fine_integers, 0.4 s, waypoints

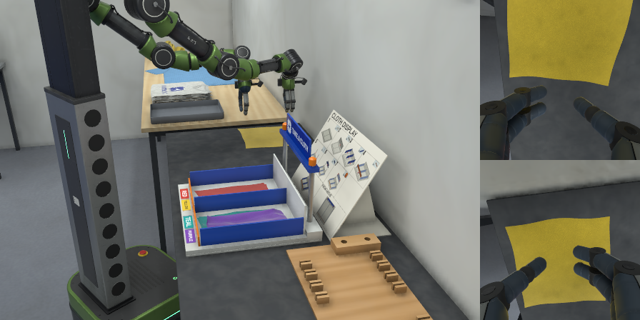R 748 -265 136, 1 -2 -100, -57 -82 1, 32, tips 0 -25 145, 12 24 147, -12 24 147. L 586 -151 137, 1 1 -100, -57 -82 -1, 32, tips 0 25 145, 12 -24 147, -12 -24 147. Base. Camera -802 -1626 795, 62 67 -41, 73 -68 -2
74849,-26525,13633,29824,-9291,301,3240,0,-2539,14515,1152,2433,14659,-1151,2389,14652,58602,-15135,13681,-29868,9297,-70,3239,0,2531,14545,1151,-2431,14663,-1151,-2403,14675,0,0,0

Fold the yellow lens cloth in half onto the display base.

74924,-26596,4213,29824,-9292,304,3263,0,-2547,14511,1151,2444,14654,-1152,2450,14647,58726,-15152,4226,-29870,9294,-76,3222,0,2540,14541,1152,-2443,14657,-1151,-2380,14667,6,5,1
